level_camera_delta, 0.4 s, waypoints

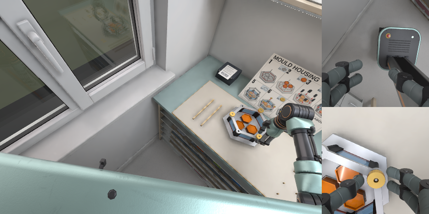R 490 723 267, -1 100 0, -42 0 -91, 33, tips 0 -25 146, 12 24 147, -12 25 147. L -226 719 48, 0 100 0, 99 0 -15, 38, tips 0 28 146, 12 -27 147, -12 -27 147. Base. Camera 826, 0 86 52, 100 0 0

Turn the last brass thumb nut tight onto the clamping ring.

R500501500500502500489t500505500i500494500m500495500 L500500500t500500500i500500500m500500500 B500500500
